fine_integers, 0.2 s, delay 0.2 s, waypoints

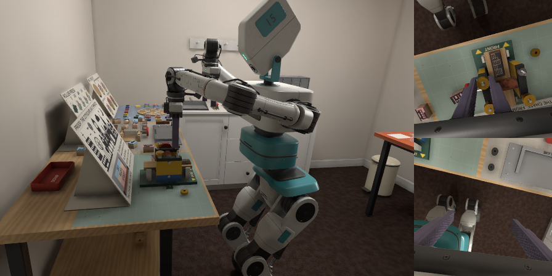R 262 -217 1082, 0 0 -100, 0 -100 0, 128. L 476 47 969, 0 0 -100, 18 98 0, 27. Base. Camera 676 1054 1327, -30 -90 -31, -95 29 5
26153,-21668,108176,-31398,28,-9,12800,47605,4689,96853,-2896,-31253,12,2664,0,0,0

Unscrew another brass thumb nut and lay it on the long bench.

26090,-21695,108135,-31400,28,-12,12800,47615,4708,97042,11928,-29038,32,41,0,1,0
